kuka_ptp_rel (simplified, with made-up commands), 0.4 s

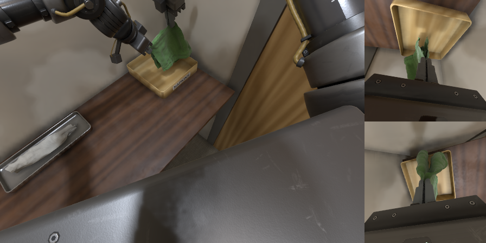R joints 117 3 -137 63 -60 29 -147, 696 -186 236, 20 -11 -97, -87 -47 -13, 2. L joints 96 5 -96 79 -56 -7 101, 636 -73 193, 35 -41 -84, 87 47 13, 2. Torso joints 724. Base. Camera 110 -21 600, 43 -16 -89, -34 -94 0

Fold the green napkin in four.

R: PTP_REL {A1 3.71, A2 -3.86, A3 -1.79, A4 0.87, A5 -4.92, A6 1.59, A7 -0.01}
R: GRIP(3.1)
L: PTP_REL {A1 -4.39, A2 6.52, A3 3.02, A4 8.40, A5 9.54, A6 -4.81, A7 -1.92}
L: GRIP(3.0)
